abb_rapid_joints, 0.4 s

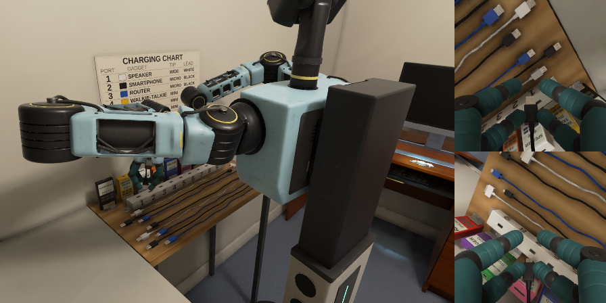R joints 105 4 -110 90 96 -92 -48, 439 -23 146, 11 -36 -93, -63 70 -35, 13, tips 19 -14 131, 19 14 131, -19 10 129, -19 -13 130. L joints 109 71 -117 136 77 -82 -53, 375 258 130, 15 11 -98, 47 86 17, 17, tips 19 17 131, 19 -16 131, -19 -12 130, -19 15 131. Torso joints 691. Base. Camera -322 557 579, 68 -60 -42, -65 -76 5
T_ROB_R: MoveAbsJ [104.6,3.7,-110.1,89.6,95.9,-91.6,-48.0], vmax, fine, tool0;
T_ROB_R: g_MoveTo 12.6;
T_ROB_R: Set_thumb [18.6,-14.4,131.2];
T_ROB_R: Set_index [18.6,14.3,130.9];
T_ROB_R: Set_middle [-18.6,9.7,129.0];
T_ROB_R: Set_ring [-18.6,-13.1,129.8];
T_ROB_L: MoveAbsJ [108.8,70.9,-116.6,135.9,77.0,-81.9,-53.5], vmax, fine, tool0;
T_ROB_L: g_MoveTo 16.5;
T_ROB_L: Set_thumb [18.6,16.6,131.1];
T_ROB_L: Set_index [18.6,-16.2,131.3];
T_ROB_L: Set_middle [-18.6,-12.0,130.1];
T_ROB_L: Set_ring [-18.6,15.1,131.1];
Set_torso [691.2];
Set_base [0.0,0.0,0.0];

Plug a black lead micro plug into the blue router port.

T_ROB_R: MoveAbsJ [103.3,2.9,-115.4,88.6,97.0,-99.2,-63.7], vmax, fine, tool0;
T_ROB_R: Set_thumb [18.6,-14.6,131.2];
T_ROB_R: Set_index [18.6,14.2,131.4];
T_ROB_R: Set_middle [-18.6,-4.9,121.4];
T_ROB_R: Set_ring [-18.6,3.2,122.7];
T_ROB_L: MoveAbsJ [107.3,68.1,-118.4,134.4,77.9,-84.1,-65.1], vmax, fine, tool0;
T_ROB_L: g_MoveTo 16.7;
T_ROB_L: Set_thumb [18.6,15.9,131.2];
T_ROB_L: Set_index [18.6,-16.5,131.4];
T_ROB_L: Set_middle [-18.6,0.2,124.5];
T_ROB_L: Set_ring [-18.6,2.0,125.9];
Set_base [0.0,-0.1,0.0];
